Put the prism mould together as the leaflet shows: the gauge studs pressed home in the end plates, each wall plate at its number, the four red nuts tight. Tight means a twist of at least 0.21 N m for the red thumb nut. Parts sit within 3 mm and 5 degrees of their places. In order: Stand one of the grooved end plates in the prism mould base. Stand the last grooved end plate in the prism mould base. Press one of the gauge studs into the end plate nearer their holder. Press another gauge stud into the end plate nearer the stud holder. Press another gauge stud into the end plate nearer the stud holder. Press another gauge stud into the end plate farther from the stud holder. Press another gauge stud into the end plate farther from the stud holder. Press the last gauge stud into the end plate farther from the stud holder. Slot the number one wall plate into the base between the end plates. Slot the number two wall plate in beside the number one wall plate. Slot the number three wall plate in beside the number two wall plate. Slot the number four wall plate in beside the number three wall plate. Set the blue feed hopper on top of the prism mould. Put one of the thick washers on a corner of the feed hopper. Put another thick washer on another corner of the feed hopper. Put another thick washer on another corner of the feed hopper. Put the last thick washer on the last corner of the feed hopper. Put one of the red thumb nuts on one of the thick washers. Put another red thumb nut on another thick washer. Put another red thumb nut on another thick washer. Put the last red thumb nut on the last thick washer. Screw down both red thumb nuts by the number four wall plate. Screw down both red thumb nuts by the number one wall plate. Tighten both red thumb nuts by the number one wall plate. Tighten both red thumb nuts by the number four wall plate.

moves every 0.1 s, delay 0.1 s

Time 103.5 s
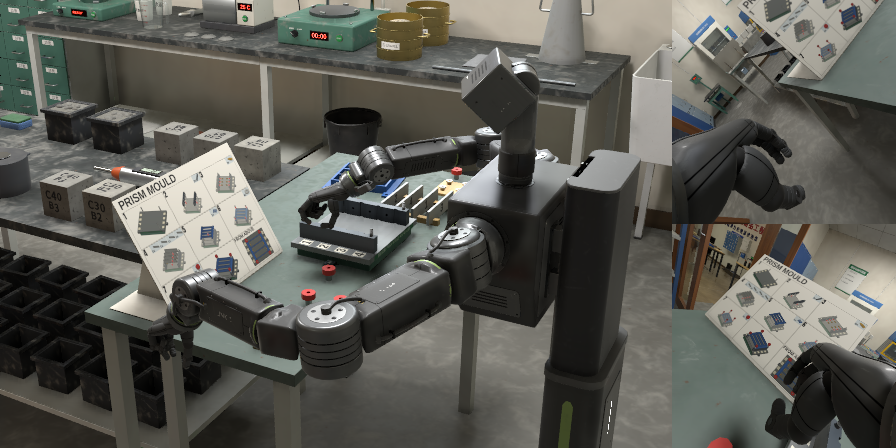C524 R483721739473595486404475513011t514523590i514556591m505537562r491534556l482533550e587684768 L423727615500600500572500430034t513484604i520438605m506437606r491466555l482467550e493677547

R492499445521485503500
R492499445521485503500
R492499445521485503500e459500487
R492499445521486502500e456498484
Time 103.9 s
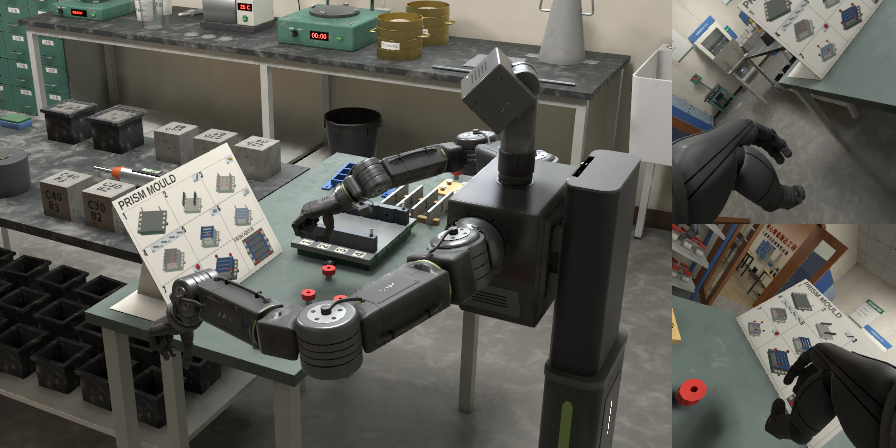C524 R480721721471596505405472490011t514523590i514556591m505537562r491534556l482533550e575685765 L423727615500600500572500430034t513484604i520438605m506437606r491466555l482467550e493677547

R492500445521486502500e455499481
R493503445521486502500e454501477
R493507447520485503500e455500474
R493513449520485503500
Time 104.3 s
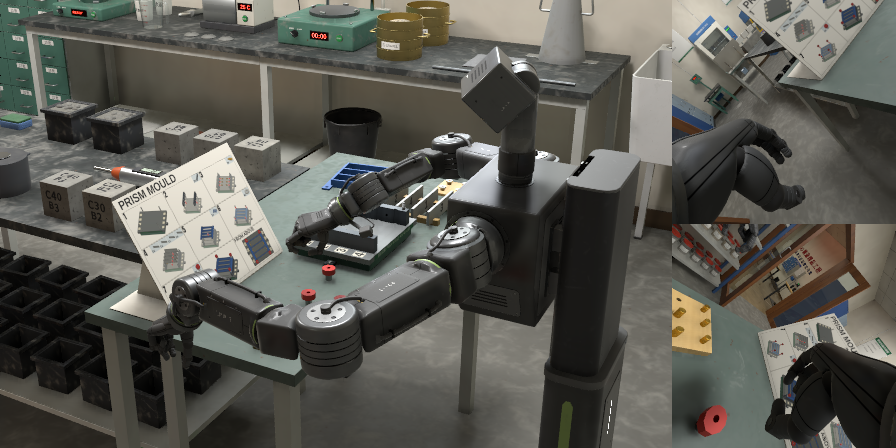C524 R477721706468592521408474471011t514523590i514556591m505537562r491534556l482533550e563685760 L423727614500600500572500430034t513484604i520438605m506437606r491466555l482467550e493677547

R493518450521485503500
R494521451521485502500
R494523451521486502500
R494524452521486502500
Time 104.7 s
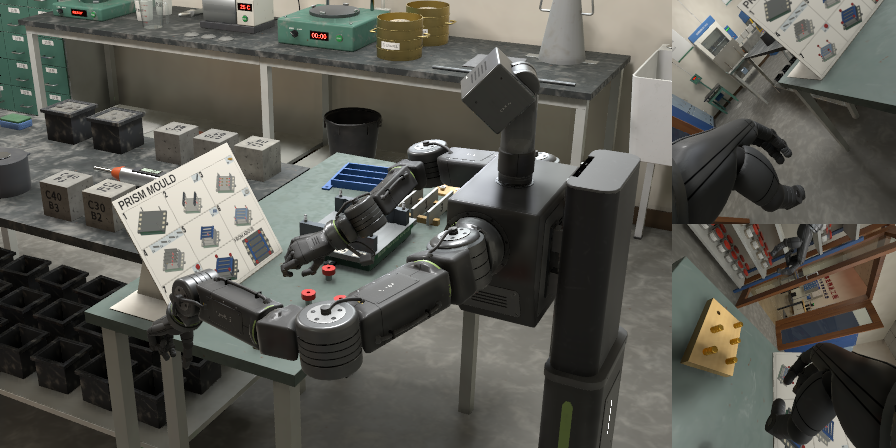C524 R473727687459583538416483448011t514523590i514556591m505537562r491534556l482533550e546687747 L423727614500600500572500430034t513484604i520438605m506437606r491466555l482467550e493677547

R495525453520486503500e466505459
R496525457518487503500
R496524463516488502500
R498520473512491501500
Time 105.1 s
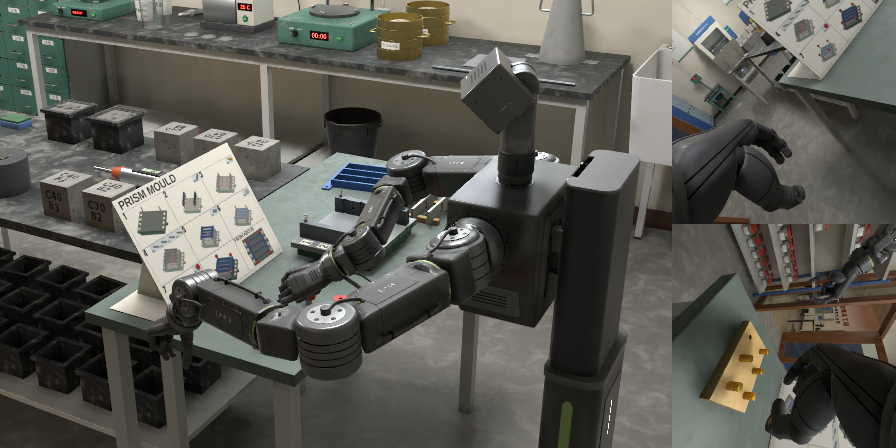C524 R471735673450572549426494433011t514523590i514556591m505537562r491534556l482533550e536689734 L423727614500600500572500430034t513484604i520438605m506437606r491466555l482467550e493677547

R499515483507494501500
hold
hold
hold
